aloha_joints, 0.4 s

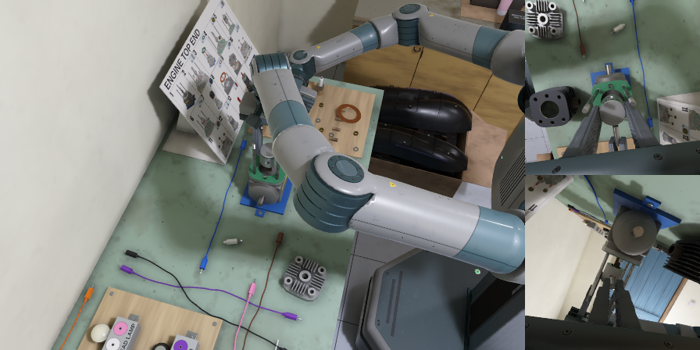R joints 65 42 -79 83 -11 50 64, 658 -51 970, -1 100 0, -97 -1 -26, 10. L joints 109 14 -109 82 -69 79 -27, 658 29 988, 0 0 -100, 100 1 0, 45. Torso joints 653. Base. Camera 466 737 1924, 16 -55 -82, -96 -29 0
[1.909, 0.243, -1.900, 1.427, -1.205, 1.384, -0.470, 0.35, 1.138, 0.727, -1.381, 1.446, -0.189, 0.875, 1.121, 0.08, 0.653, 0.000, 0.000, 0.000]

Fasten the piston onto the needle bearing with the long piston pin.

[1.908, 0.243, -1.901, 1.427, -1.205, 1.384, -0.470, 0.28, 1.145, 0.719, -1.394, 1.450, -0.176, 0.859, 1.113, 0.00, 0.653, 0.000, 0.000, 0.000]
